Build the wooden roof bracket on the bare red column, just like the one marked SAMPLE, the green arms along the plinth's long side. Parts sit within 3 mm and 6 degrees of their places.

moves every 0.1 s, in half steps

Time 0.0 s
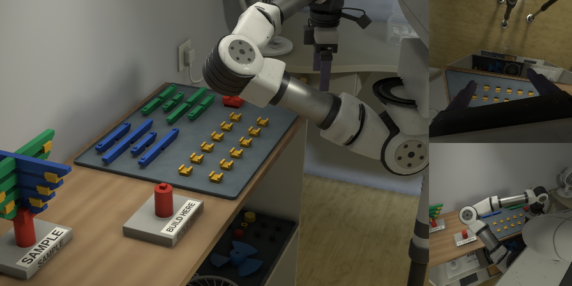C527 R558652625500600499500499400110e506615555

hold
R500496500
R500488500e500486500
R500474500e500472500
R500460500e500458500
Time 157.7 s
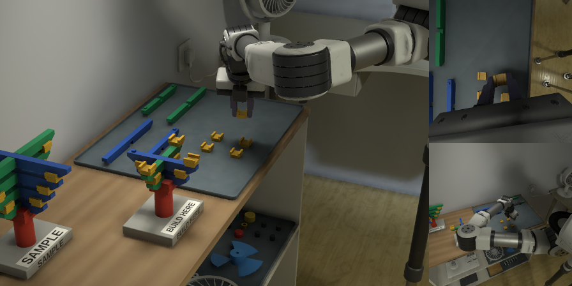C527 R515679638505593537599499489025e536608531

R447450418500460500500
R447454417500458500500
R445456417500458500500
R444458415500460500500
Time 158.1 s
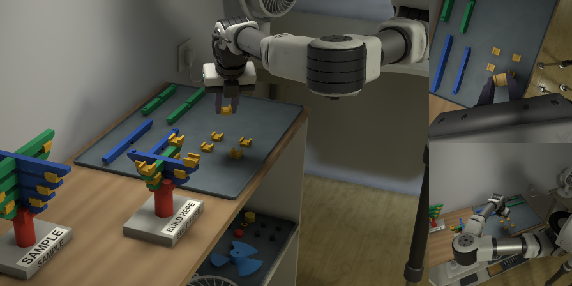C527 R506671624495593538599499514025e548602520

R444462413500460500500e551482470
R444464413500458500500e551484470
R444466413500458500500
R443466411500460500500
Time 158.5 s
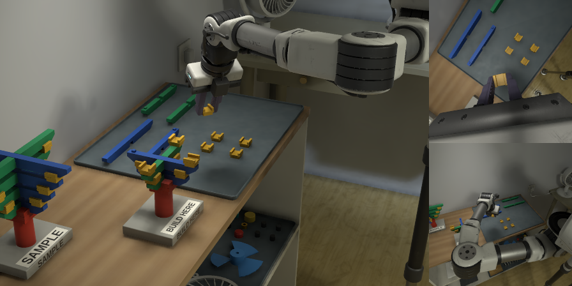C527 R493662605484593534590499545025e559598515

R442470410500460500500
R442472410500460500500
R442474408498458501500
R442478408498458501500
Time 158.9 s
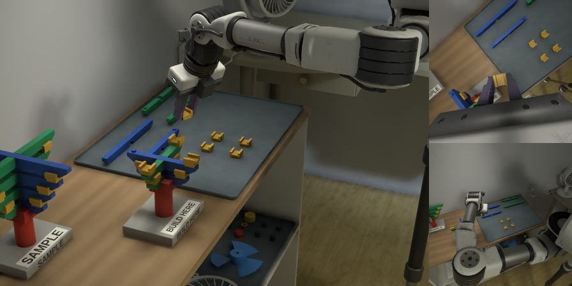C527 R483657589476593530576499565025e565594512

R444484407500458500500
R444492409500460500500
R445500411500462500500
R451510423498466501500
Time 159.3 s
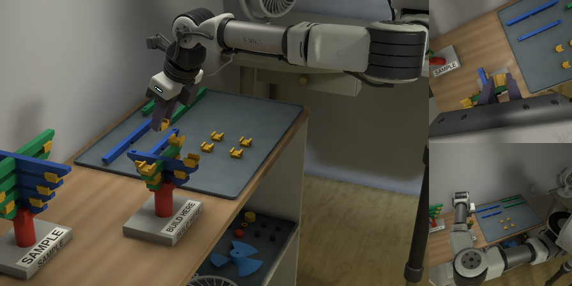C527 R472654570469593522555499584025e567593512

R464524442498474501500
R478530465498482501500
R490528482
R498518494
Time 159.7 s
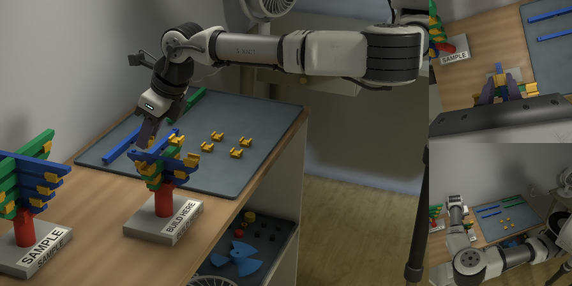C527 R465659560466593516540499592025e566594512

hold
hold
hold
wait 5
R487502506
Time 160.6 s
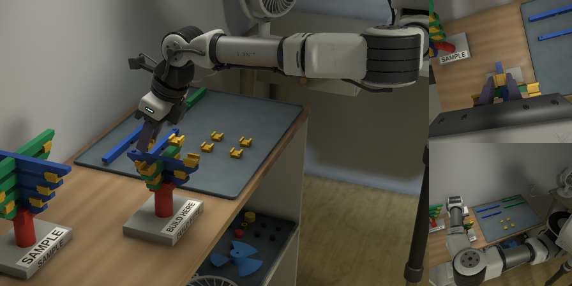C527 R465660560466593515540500592025e566594512

R474504511
R467506515
R470506512
R482504508
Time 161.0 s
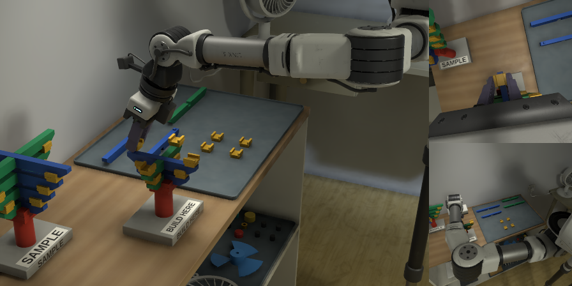C527 R459661562466593515540500592025e560595514

R492504503
R498506501
R500508500
R500508500
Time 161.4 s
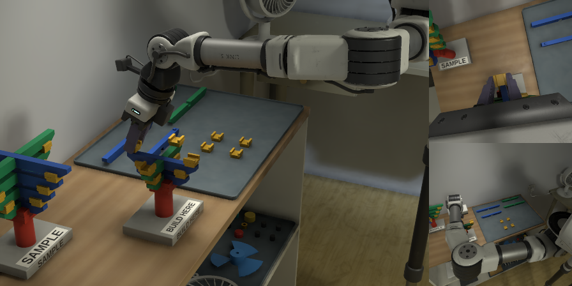C527 R459663562466593515540500592025e559596515

hold
R500502500
R500502500
hold
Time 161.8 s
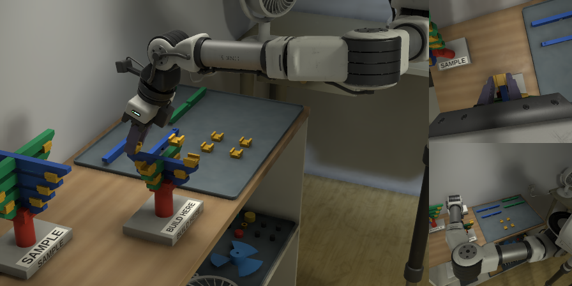C527 R459663562466593515540500592025e559597514

hold
hold
R500500500500500500515
hold
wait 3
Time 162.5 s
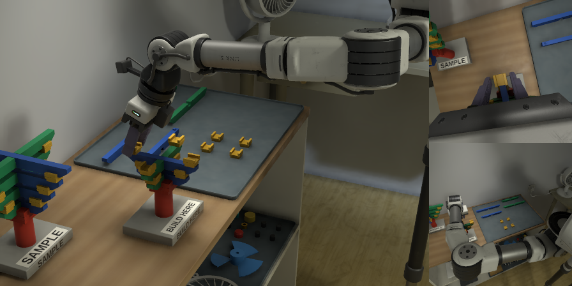C527 R459663562466593515540500592040e559597514

hold
R500492500
R500482500
R501464510501502502488
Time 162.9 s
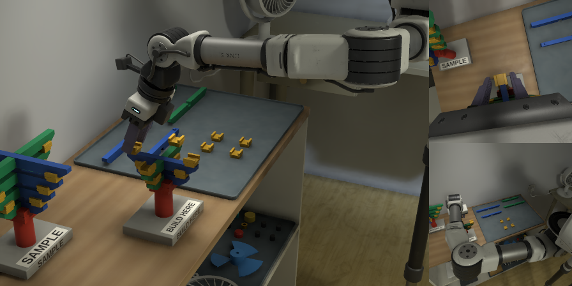C527 R459661562466593515540500592040e559596515

R502446525501508502500
R503442554500516500500
R503452585498526501500
R504472613499534503500
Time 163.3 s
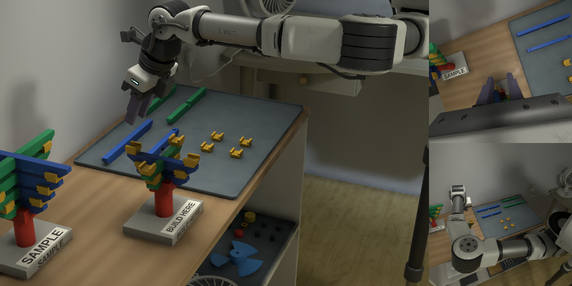C527 R459651575467592519552501586028e557591517

R504490621499536504500
R505500623499536504500
R505506623499536503500
R505512623499536503500
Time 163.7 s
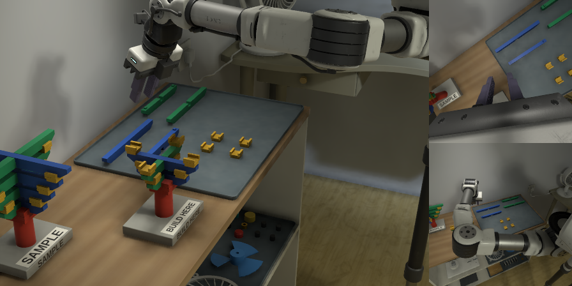C527 R460651599471592526571503570028e547592524

R506516620499536503500
R506520618499536504500
R506520618499536504500
R506524618499536504500
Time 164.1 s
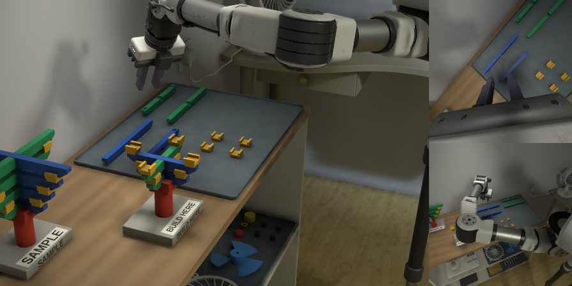C527 R461655623476592532586505550028e535595534

R506526618499534503500
R506528618499534503500
R506530618499536503500
R507532616499536504500
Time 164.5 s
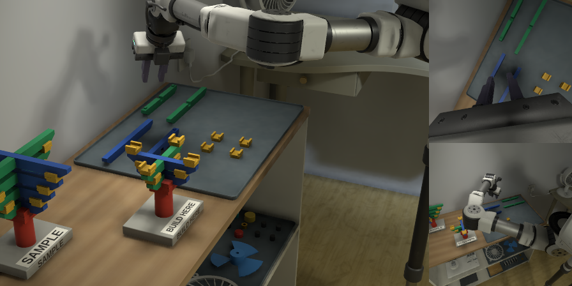C527 R462661646483592536596507527028e524600549

R506534614499536504500
R506536614499534504500
R506540614499536503500
R506542612499536504500
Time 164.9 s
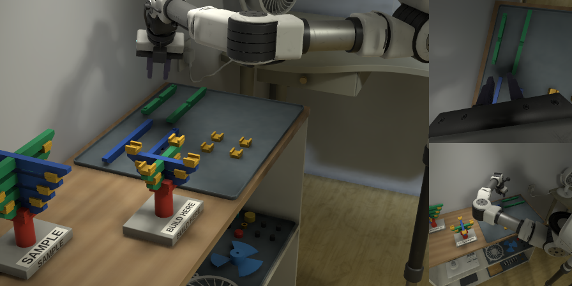C527 R463667666489592539599509506028e515606566

R505544610499536504500
R506546608499534504500
R506550608499534503500
R504554600499534504500
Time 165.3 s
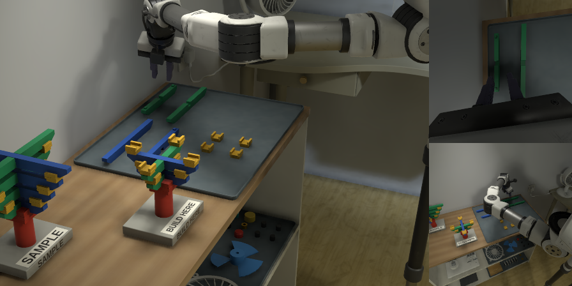C527 R465678691498592539597511478028e512614588

R503556590499532504500
R503556571501526504500
R500550551501520502500
R497542530501512502500
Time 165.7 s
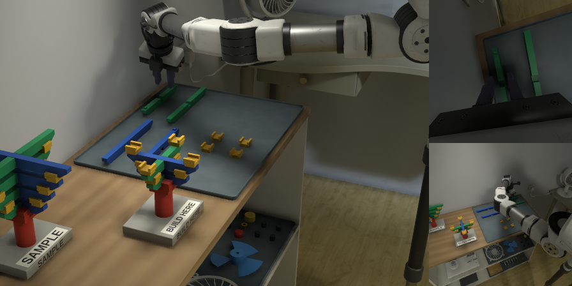C527 R465688704504592539591513462028e513621606

R499530515
R499518504
hold
hold
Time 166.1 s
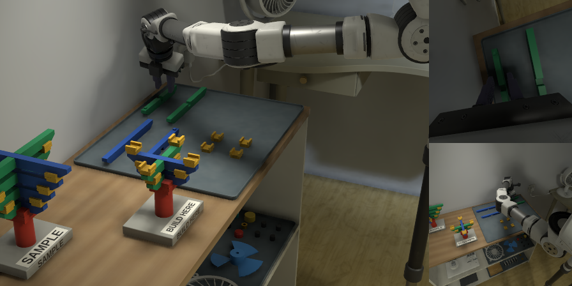C527 R465692705503592539591513461028e514624609

hold
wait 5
R496510501501502502500
R494520502
R494528502501500502500
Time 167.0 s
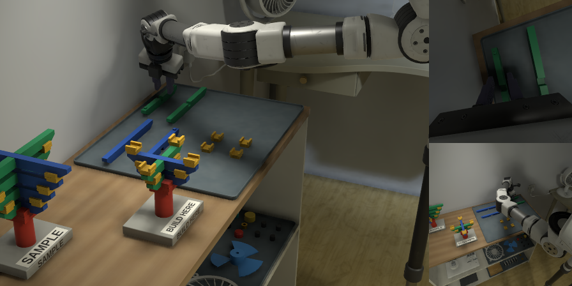C527 R464693705503592540591514460028e514625609

R497526503
R499520503501500502500
R501514502
hold
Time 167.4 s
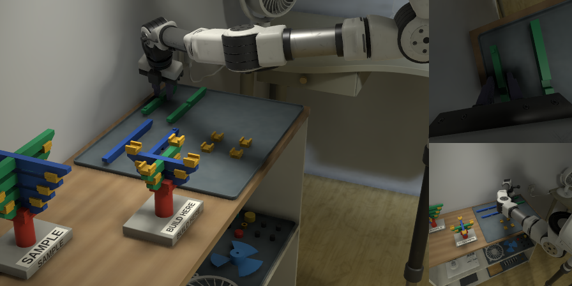C527 R464697706502592540591515460028e514627610

R500504500
hold
R500500500500500500472
hold
hold
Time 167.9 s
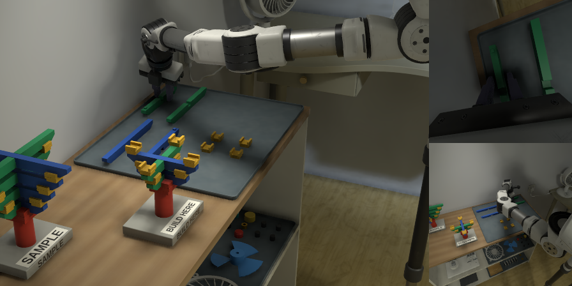C527 R464698706502592540591515460028e515627610

hold
hold
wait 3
R500494500
R500484500
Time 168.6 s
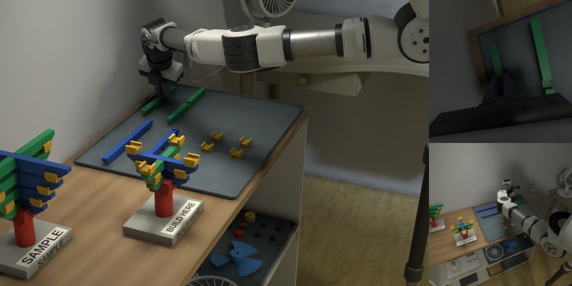C527 R464698706502592540591515460013e514627610

R503462491
R506442475
R508428449499500498500
R509426425499500496500
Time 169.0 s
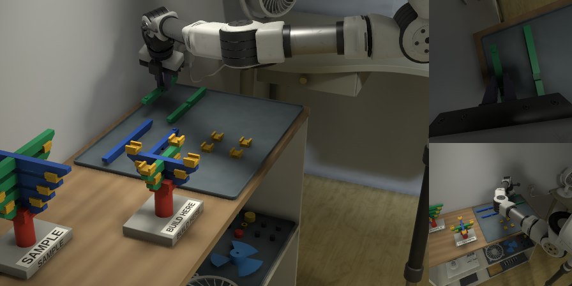C527 R465688701502592540591515461013e512622603

R511432408
R512440397499500496500
R510448391498500494500
R509454389
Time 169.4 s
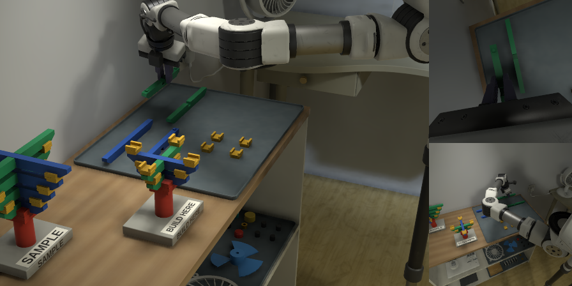C527 R467677684503592539591513461013e512615582

R509458389498500494500
R509460387
R510462385498502494500
R509466383
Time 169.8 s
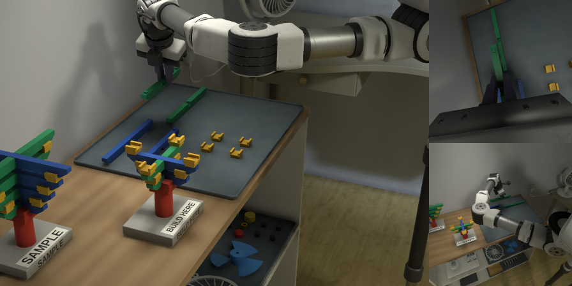C527 R469668662506592539591511461013e517611563

R508468384496500495500
R508472384
R508472384499500496500
R509474383499500496500
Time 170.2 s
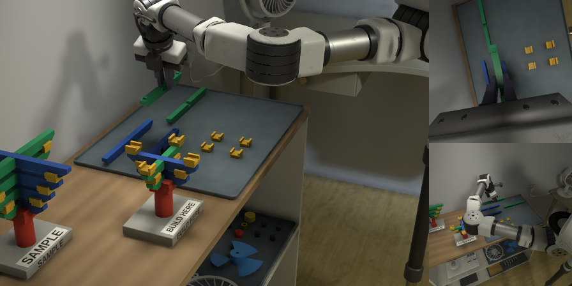C527 R471661636508592537592508461013e525608546

R509476381498500494500
R509478383
R508478384499500496500
R508480384497500497500
